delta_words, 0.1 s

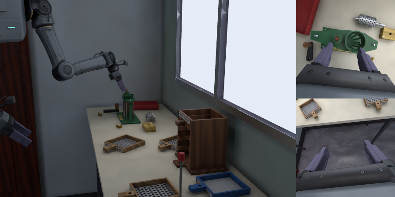R -451 418 1127, 70 67 25, 34 0 -94, 94. L -160 405 1991, 39 91 9, 22 0 -98, 66. Base. Camera 1408, 0 23 97, 100 0 0

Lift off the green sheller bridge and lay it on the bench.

R right 0 L right 8 down 5 away 21 ccw 1 tipright 1 B500500500
